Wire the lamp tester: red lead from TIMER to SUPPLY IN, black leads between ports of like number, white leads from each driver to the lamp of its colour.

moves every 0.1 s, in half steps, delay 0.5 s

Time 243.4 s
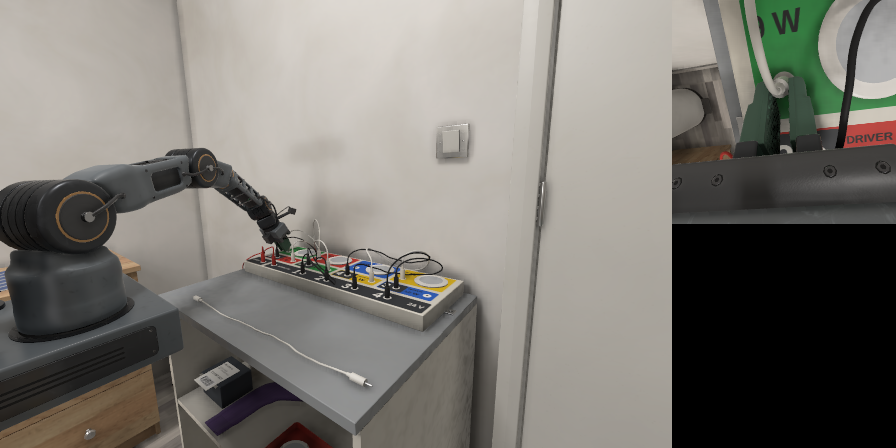C511 R453573539536584541576500435012e414496444

hold
R498516496
R498504496
R498500496
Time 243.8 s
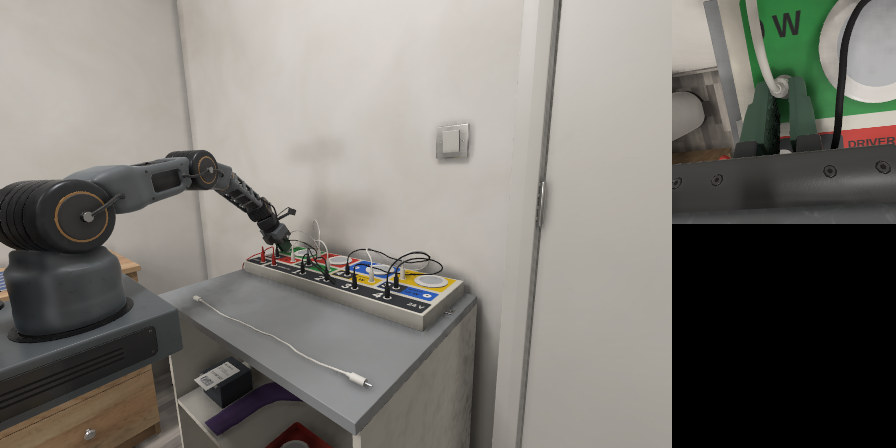C511 R453574539537583542576500435012e414497445

hold
hold
R497500498500500500510
R497500498500500500507
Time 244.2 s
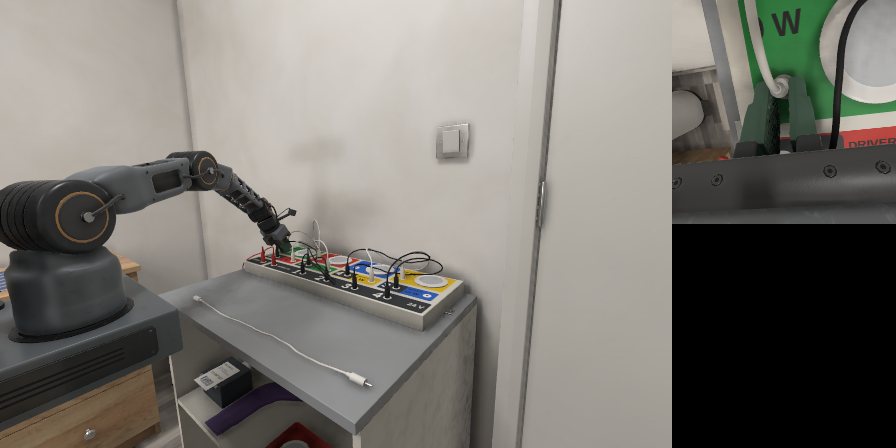C511 R453574539536584541576500435012e414497445

hold
hold
hold
hold
R503502500496502505500
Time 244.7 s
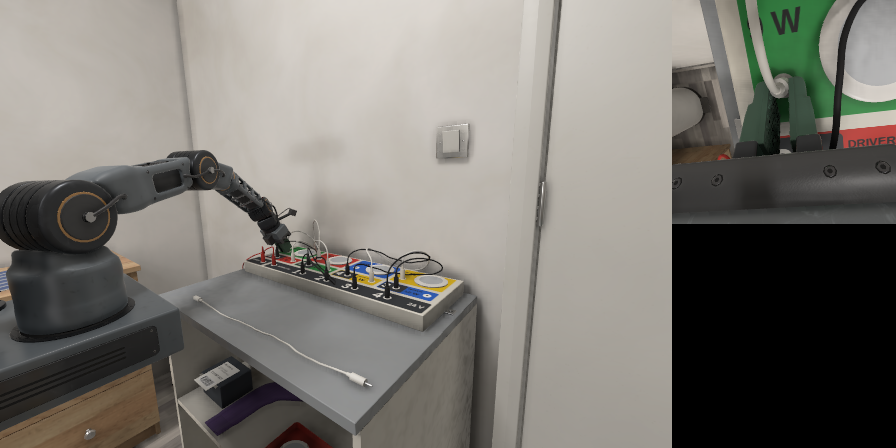C511 R453574539535585540576499435012e414497445

R504498498489502509500
R504496501482502514500
R503494502480500518500
R500496500485500514500
